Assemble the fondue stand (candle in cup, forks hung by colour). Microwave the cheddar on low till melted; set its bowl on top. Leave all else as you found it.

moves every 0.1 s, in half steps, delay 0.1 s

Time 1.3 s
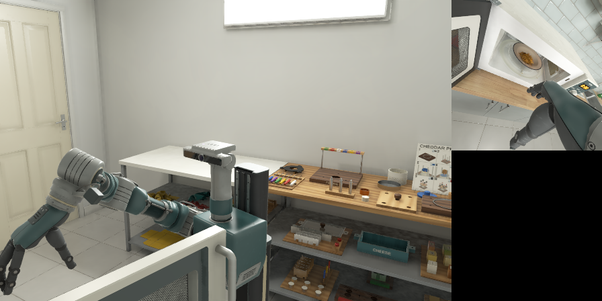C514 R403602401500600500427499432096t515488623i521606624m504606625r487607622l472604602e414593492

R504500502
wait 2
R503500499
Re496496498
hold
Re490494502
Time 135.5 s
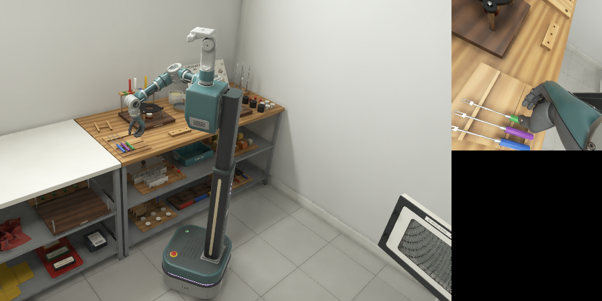C532 R383788746462590481574542552019t515530625i521564625m504564626r488565622l472566610e441700785

R501526472509488493500
R503510490
hold
hold
hold
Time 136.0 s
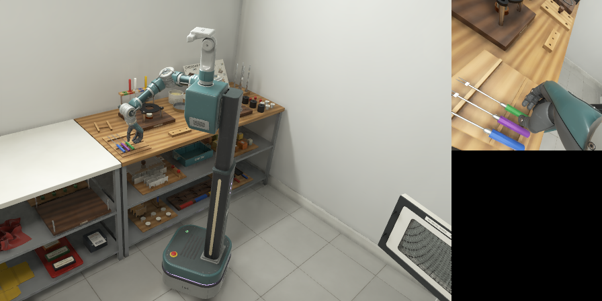C532 R383794739470594485571533563019t515530625i521564625m504564626r488565622l472566610e434703776

hold
R500500498
R500500500
hold
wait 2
R497514496
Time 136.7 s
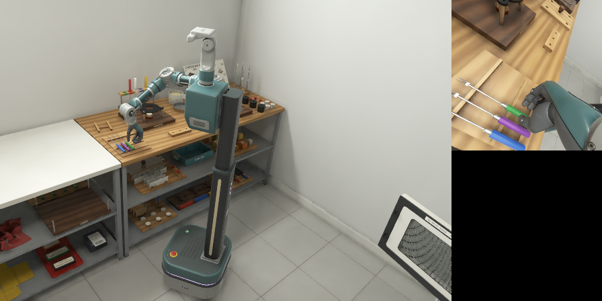C532 R383794740470594485571533562019t515530625i521564625m504564626r488565622l472566610e434703776

R493530493
R493532493
R495524493
R497516496
R498510496
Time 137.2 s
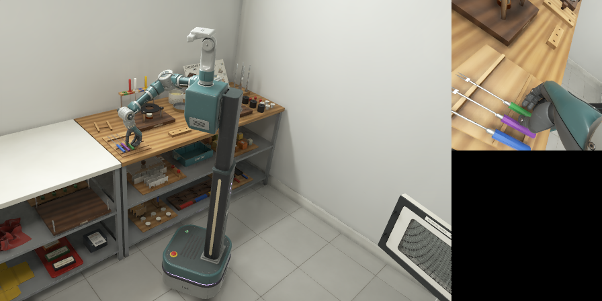C532 R381799739470594485571533563019t515530625i521564625m504564626r488565622l472566610e432707773

R502502498505500495500
R504498500511500489500
R502500498516500486500
R498504496514500484500
R499504494509500489500
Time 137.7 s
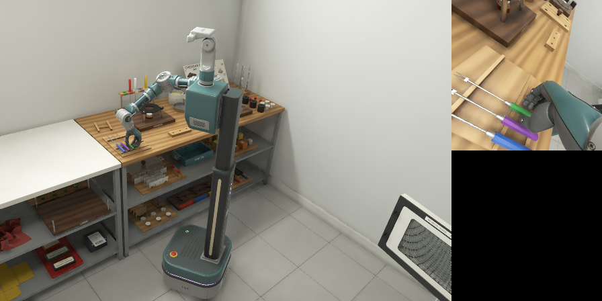C532 R381801739476597491573524564019t515530625i521564625m504564626r488565622l472566610e429708769

hold
hold
hold
hold
R500498498t500505500i500497500m500497500r500496499l500496500
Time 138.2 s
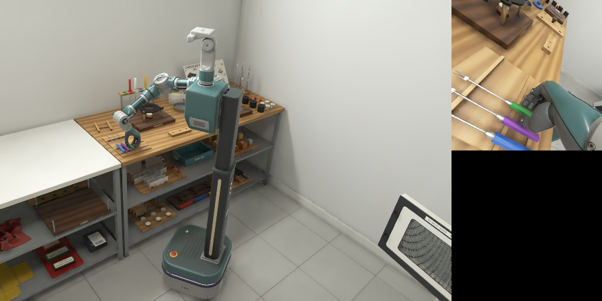C532 R381802739480598495574518565019t515530625i521564625m504564626r488565622l472566610e427709765

Rt500507500i500495500m500494500r500494499l500494500
Rt500507500i500495500l500494500
Rt500502500m500494500r500495500l501493500
Rt500507498i500498499m500499499r500495500l501496500
Rt500510496i500497498
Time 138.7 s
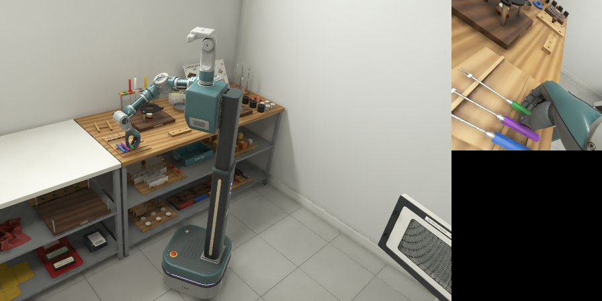C532 R381801739480598495574518565012t515532626i521560626m504559626r488558622l472558610e427709765

R502494498r500499500
R502462504498502502500i500495499m500499499r500499500
R499428512493508505500t499507498i500494499m500498499
R498420532482520512500e531448564
R498430552474532517500r500497499
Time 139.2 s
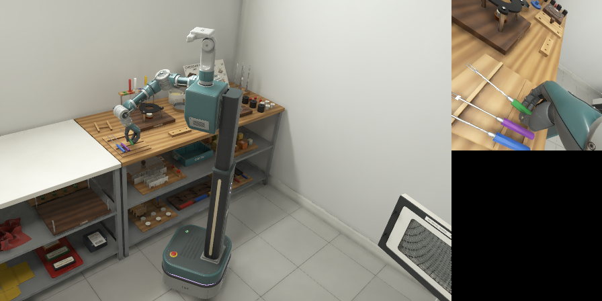C532 R380792741477597492576522561011t516535624i521561626m504560625r487558622l473557610e429704769

R496436564467538520500
R494440564465538522500
R495440562467538522500
R495440560467538522500
R495442560467538522500
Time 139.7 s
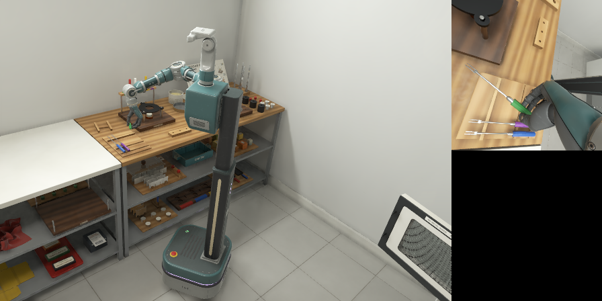C532 R378775757454586477583551523011t516534625i521561626m504560625r487557622l473557610e447696790

R495444560467538522500
R495444560467538522500
R495442558467538524500
R495442558467538524500
R495442558467538522500
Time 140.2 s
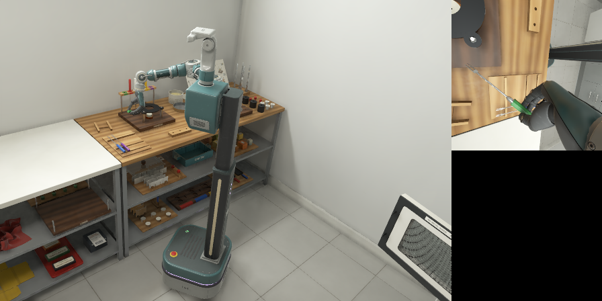C532 R376760773429566474570567478011t516534625i521561626m504560625r487557622l473557610e468695802

R495444558467538522500
R493442558467538522500t498507498m501499500r501497499
R493442556467538522500
R493442556467538522500
R494444554469540523500
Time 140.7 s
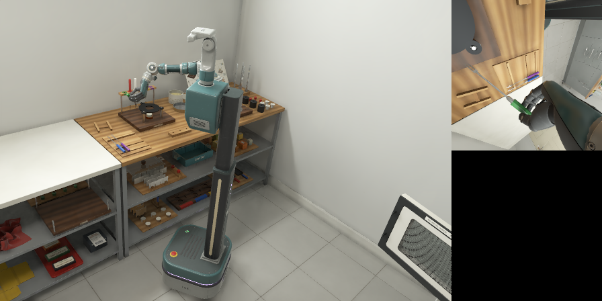C532 R373744789411543486542566437011t516534625i521561626m504560626r488557622l473557610e484695807

R494444554469540524500
R494442554467538524500
R491440555467538524500
R491442555467538522500
R492442553467538522500
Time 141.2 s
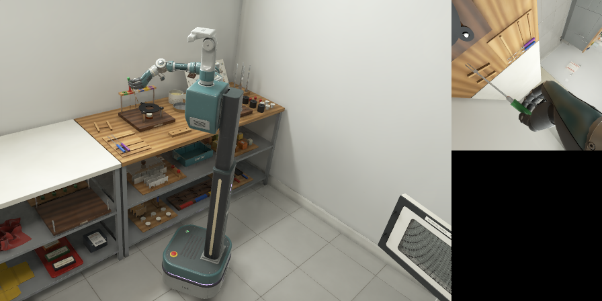C532 R371728805403523510502547412011t516534625i521561626m504560626r488557622l473557610e495696808

R490440551469538523500
R490440551469538524500
R490438551467538524500
R490440553467538522500
R488442549469538521500
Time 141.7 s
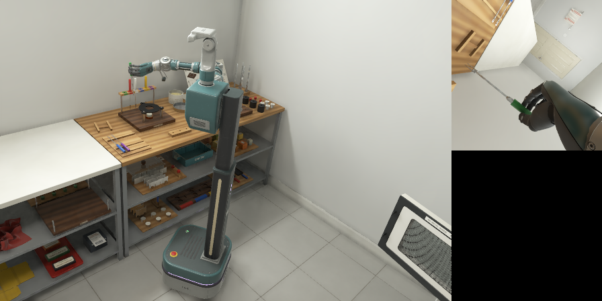C532 R368712821408510538464516408011t516534625i521561626m504560626r488557622l473557610e500696808

R491448543474534519500
R495466524484520512500
R499486508
R500496498500500502500
hold
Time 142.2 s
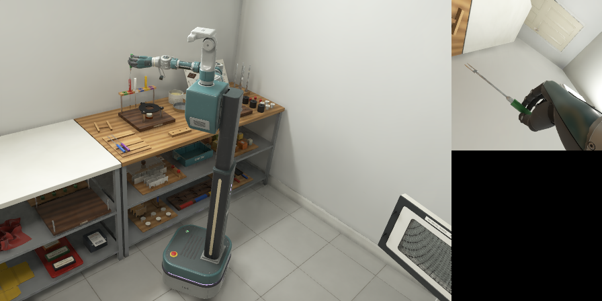C532 R367704830416508554446497416011t516534625i521561626m504560626r488557622l473557610e500697808

hold
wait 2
R503498494
R503496494
hold
hold
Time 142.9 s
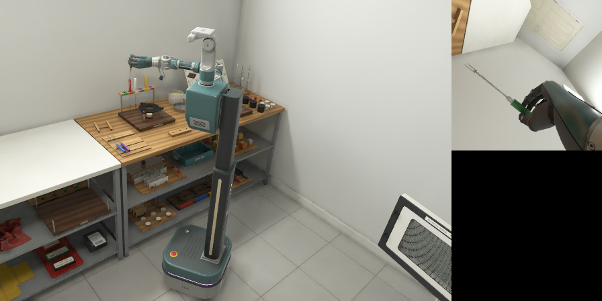C532 R367704830416507553446497416011t516534625i521561626m504560626r488557622l473557610e500697808

hold
B502502499
B505508494
B510515488
B515524481
B520531476
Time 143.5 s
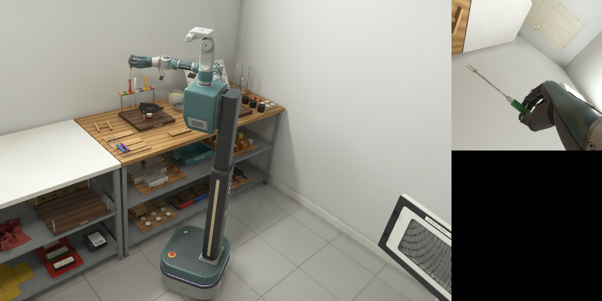C532 R367704830417507555444497417011t516534625i521561626m504560626r488557622l473557610e500697806

B524538471
B529544466
B533549461
B536553457
B538556455
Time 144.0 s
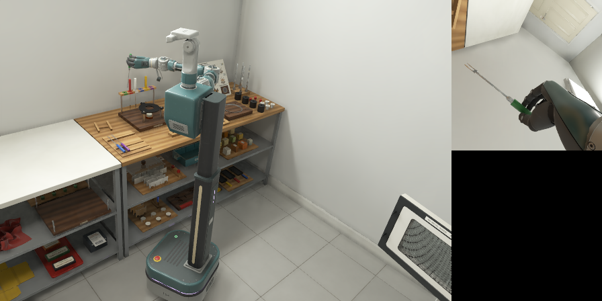C532 R365704829424507565435497424011t516534625i521561626m504560626r488557622l473557610e494697790

B539558453
B540559452
B540559452
Ri500495498m499500500 B540558453
B539556455
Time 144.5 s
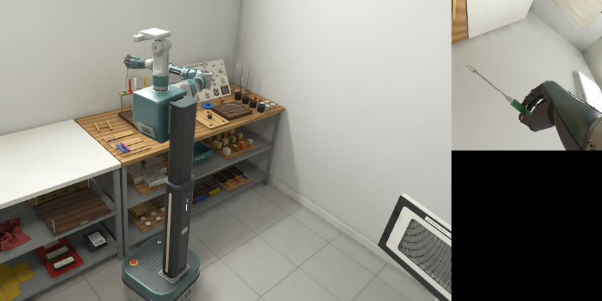C532 R362704828436507577423497437011t516534625i521561626m504560626r488557622l473557610e484697768

B536553457
B533550461
B529545464
B526539469
R500498496 B521532474
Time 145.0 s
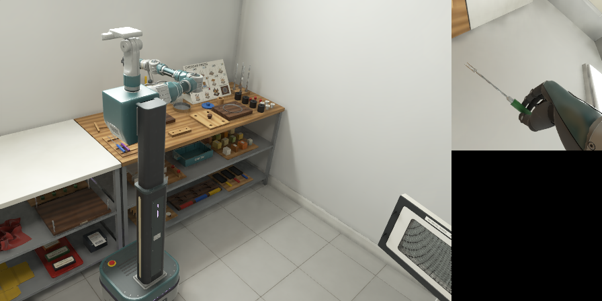C532 R360704828448508585414497448011t516534625i521561625m503560626r488557622l473557610e471697750

B516525480
B511517486
B506509493
hold
hold
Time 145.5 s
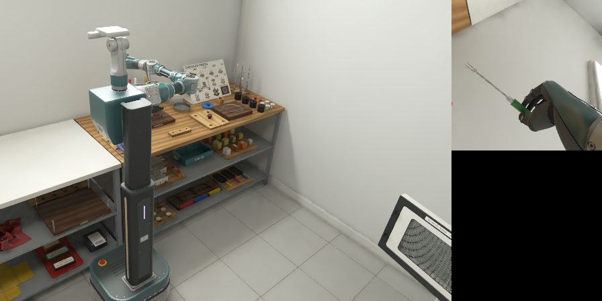C532 R359704828453508588412497453011t516534625i521561625m503560626r488557622l473557610e465697743

hold
hold
hold
hold
hold
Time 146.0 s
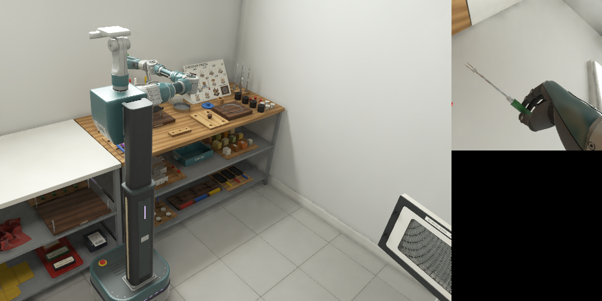C532 R359704828453508588412497453011t516534625i521561625m503560626r488557622l473557610e465697743

hold
R498510520
R493524545
R488536565
R490536567500502500500
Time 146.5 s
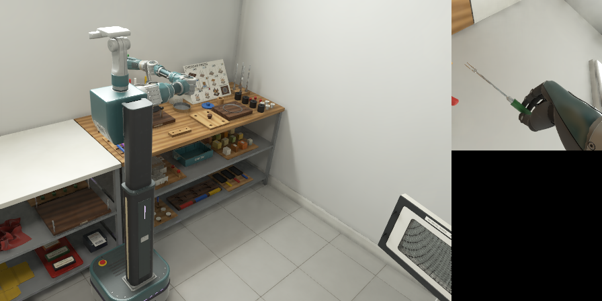C532 R358707835453508588412497453011t516534625i521561625m503560626r488557622l473557610e461699745

R495542546
R500544520
R502530504
hold
R498498496
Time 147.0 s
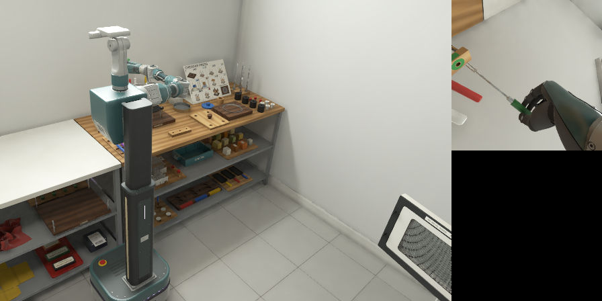C532 R357717844454508588411497454011t516534625i521561625m503560626r488557622l473557610e451706748

hold
R498498496502500500500
R498504500506500497500
R496512502509500495500
R492514503
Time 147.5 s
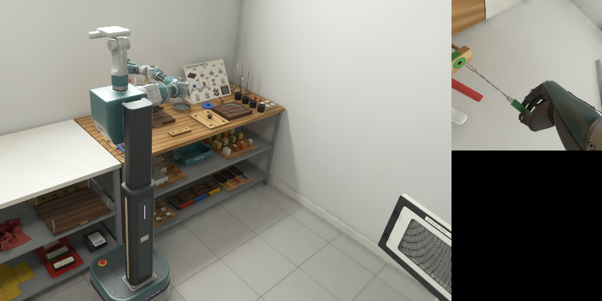C532 R357718844454506588411499454011t516534625i521561625m503560626r488557622l473557610e451707748

R490510503502500498500
R490508501
R494508501
R496508498
R499504494
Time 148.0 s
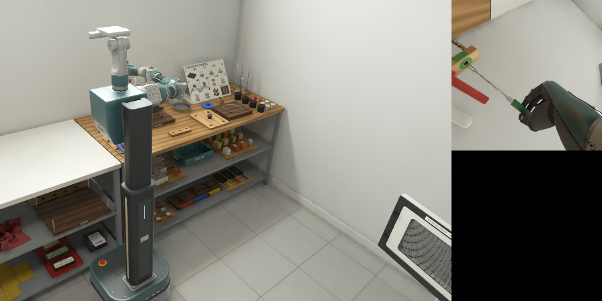C532 R355721846454505589411501454011t516534625i521561625m503560626r488557622l473557610e447709749

R501502494
hold
hold
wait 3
R502496496
hold
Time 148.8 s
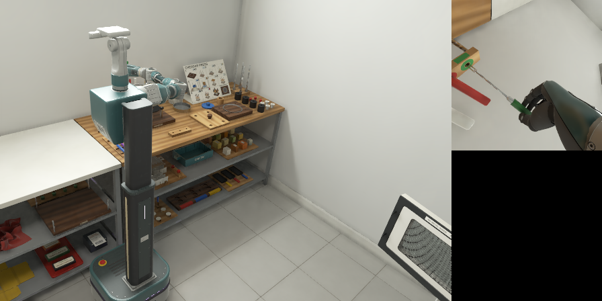C532 R355722846454505589411501454011t516534625i521561625m503560626r488557622l473557610e447710749

hold
R500498496
hold
R500500496
R497508494
R493518491
R493526491
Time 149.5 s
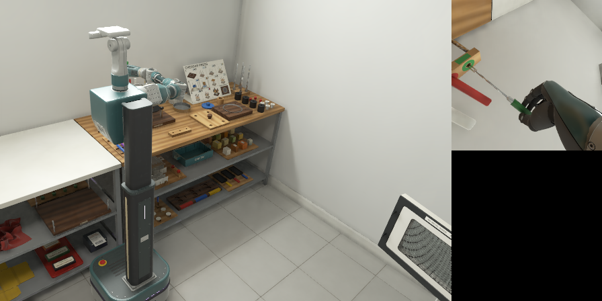C532 R355723845454505589411501454011t516534625i521561625m503560626r488557622l473557610e447710749

R495526493
R497516494
hold
R500498496
hold
R500502496
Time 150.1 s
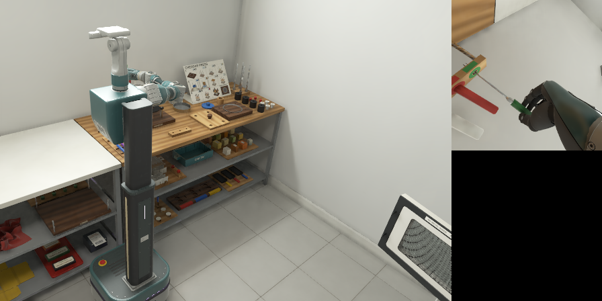C532 R354728845454505589411501454011t515534625i521561625m503560626r488557622l473557610e446713748

R497518494502500498500
R493538491502500496500
R489560489505500493500
R488572486507502489500
R491572489507502491500
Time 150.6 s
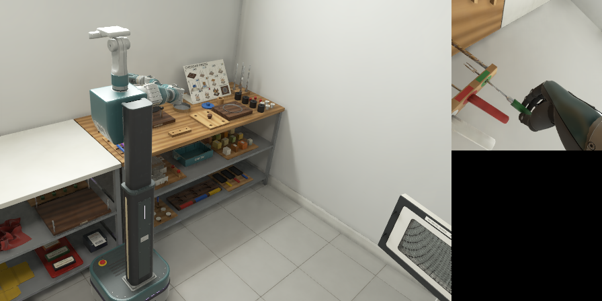C532 R352738844454505589412506454011t515534625i521561625m503560626r488557622l473557610e444717747

R495558491505500495500
R499546494
R500534496
R500520496
hold
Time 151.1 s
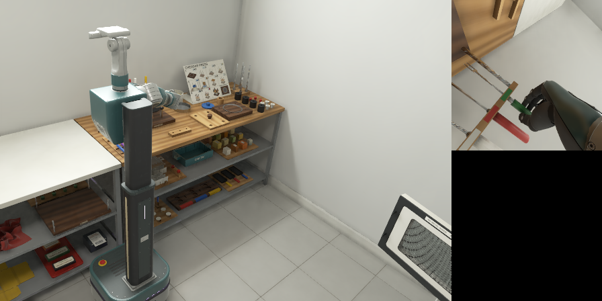C532 R351751843454504589412510454011t515534625i521561625m503560626r488557622l473557610e439725745

hold
hold
R500506496t499504499i500498499r500498499
R500514496t499500500i500499500r500500501
R500512496t500499500i500501500m500501500r500501500l500501500
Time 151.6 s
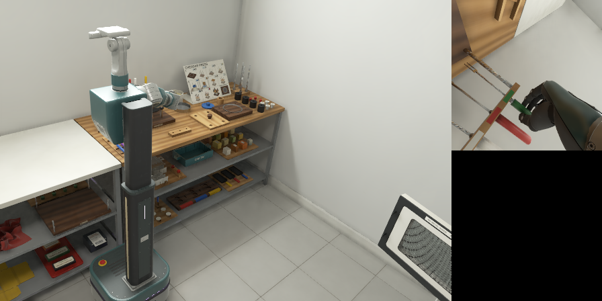C532 R351753843455504589412510454012t516534625i521561625m503560626r488557622l473557610e439725745

R501502494t500498500i500502500m500502500r500502500l500502500
Rt500498500i500502500m500503500r500503499l500503500
R503496488t500497500i500503500m500504500r500503500l500504500
R513494461502496496500i500501500m500502500r500505500l500506500
R518494430505490491500r500505500l500507500
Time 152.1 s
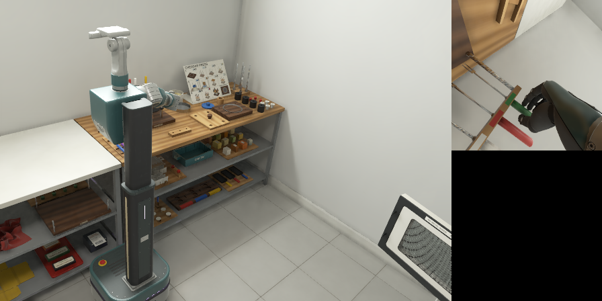C532 R352754842454504589412510454019t515530625i521564626m503564626r487560622l473561610e439726744

R507500410512480481500i500499500
R487512404519468474500r500501499
R473518404522462468500
R471520406522460466500
R473518406522462466500t500501500l500499499
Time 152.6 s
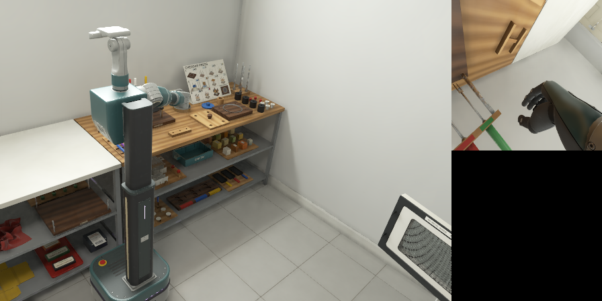C532 R349756818435504576429535438019t515529625i521563625m503564626r487564621l473567610e453721742

R473518404522462466500
R473516404522460466500
R471516406520460466500
R471516408520462466500
R471516406522462466500e476468519
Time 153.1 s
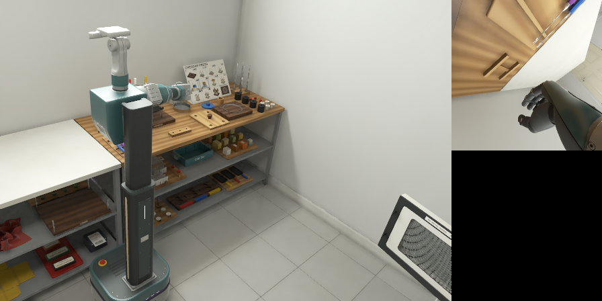C532 R341762793415514551468564430018t516530625i521563625m503564626r487564621l473566609e455711745

R469516406522462466500e472468519
R469516406522460466500e461476520
R469516406522460466500e455482519
R469516406520462466500e449486518
R467514405522462466500e439484519
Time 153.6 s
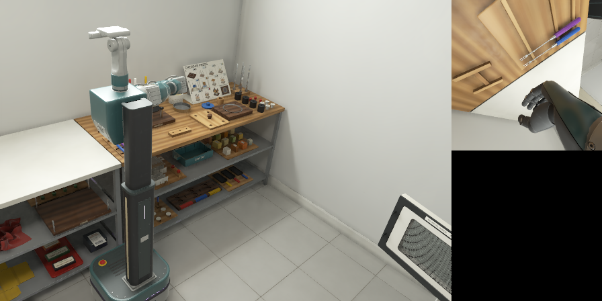C532 R333767768409534525514580442018t516530625i521563625m503564626r487564621l473566609e447703750

R467514405522462468500
R467516405522462468500
R467516403522462466500
R465514403522462466500
R465516403522462466500
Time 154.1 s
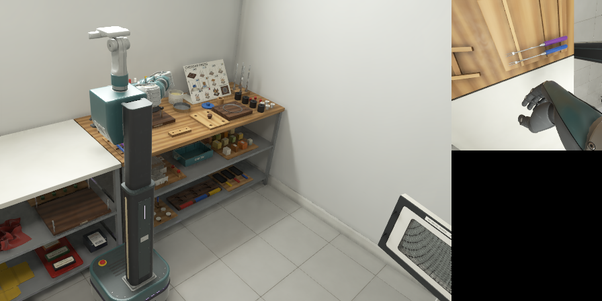C532 R324773743418557504553579470018t516530625i521563625m503564626r487564621l473566609e428700754

R465518403522462466500
R465516403522462466500e371488481
R465516401522462466500e365488468
R463516401522462466500e363494453
R464518399520462466500e366502440
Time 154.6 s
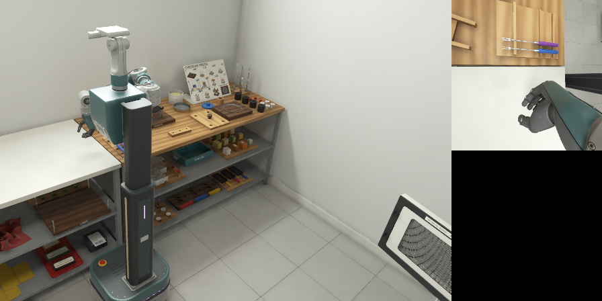C532 R316778718440580493579561508018t516530625i521563625m503564626r487564621l473566609e396698751

R465516401520464468500e370502426
R469514408520466470500e381504417
R471512420519470474500e403508420
R482508449512480485500
R494504479
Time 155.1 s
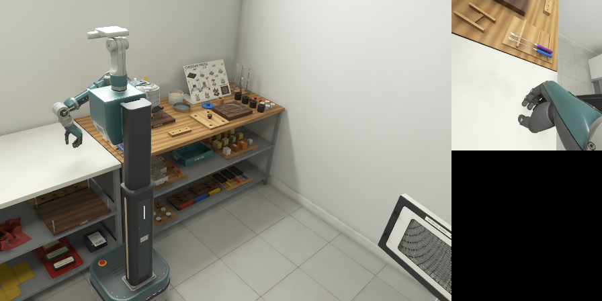C532 R308783696466594494585534541018t516530625i521563625m503564626r487564621l473566609e364699733

R502500498500500500500
hold
hold
B499496502
B498489504
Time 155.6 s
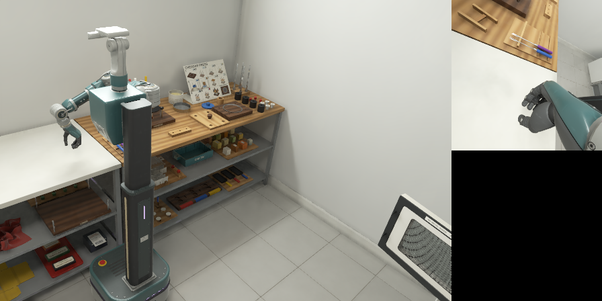C532 R308783695466594494585533542018t516530625i521563625m503564626r487564621l473566609e361699730

B496481507
B495474509
B493467512
B492460514
B491454517
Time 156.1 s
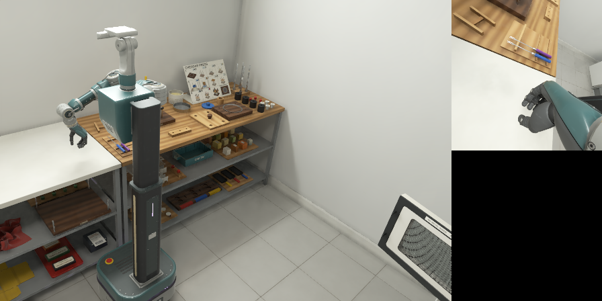C532 R316783698467594493583533545018t516530625i521563625m503564626r487564621l473566609e368699735

B491450519
B490446520
B489443521
B489440522
B489438523
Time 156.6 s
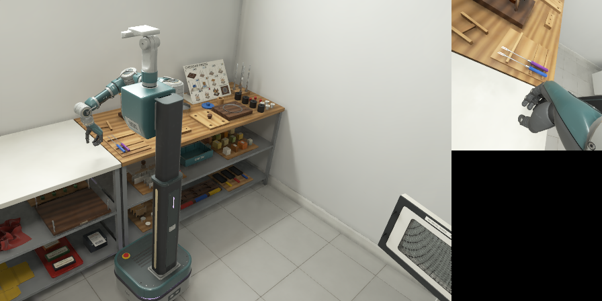C532 R336783708467594490580533551018t516530625i521563625m503564626r487564621l473566609e384699747

B489437523
B489438523
B489440522
B489443521
B490446520
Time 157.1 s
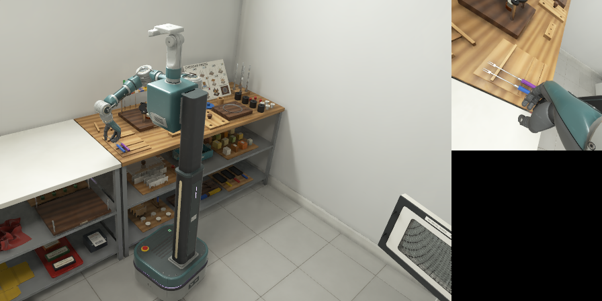C532 R357783721468594488575533557018t516530625i521563625m503564626r487564621l473566609e402699763

B491450518
B491455517
B492461514
B493467512
B495474509
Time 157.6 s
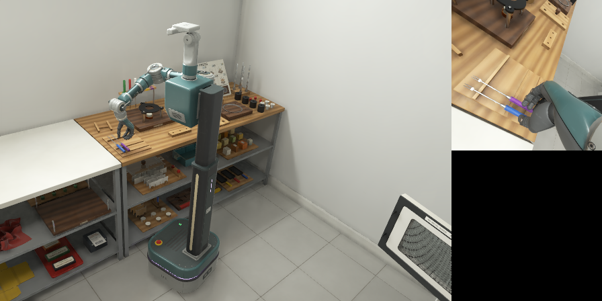C532 R372783731469594486572533561018t516530625i521563625m503564626r487564621l473566609e415699777

B496481507
B498489505
hold
hold
hold
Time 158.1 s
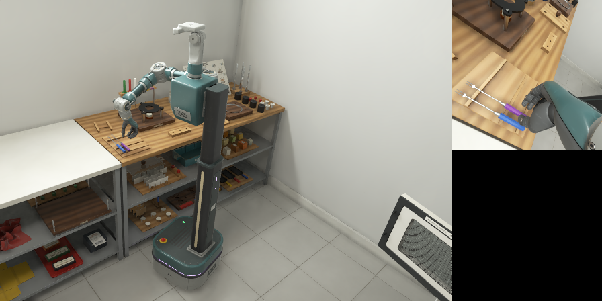C532 R376783734469594485570533563018t516530625i521563625m503564626r487564621l473566609e419699782

hold
hold
hold
hold
hold
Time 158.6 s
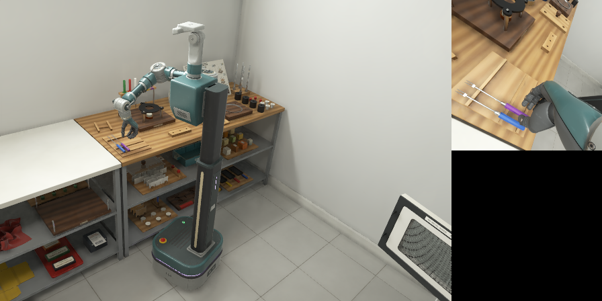C532 R376783734469594485570533563018t516530625i521563625m503564626r487564621l473566609e419699782

R504520500
R506542503
R506552503
R504544500
R502526498
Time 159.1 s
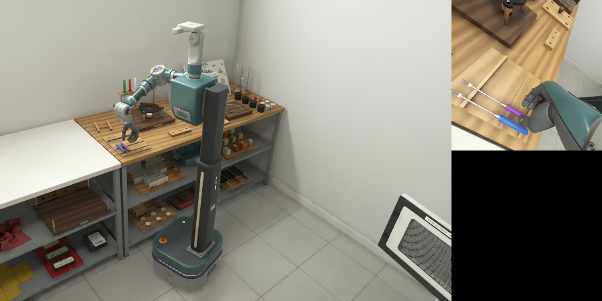C532 R377791735469594485570533563018t516530625i521563625m503564626r487564621l473566609e419703781

R502510498
hold
hold
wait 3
R500500498500502500500
hold
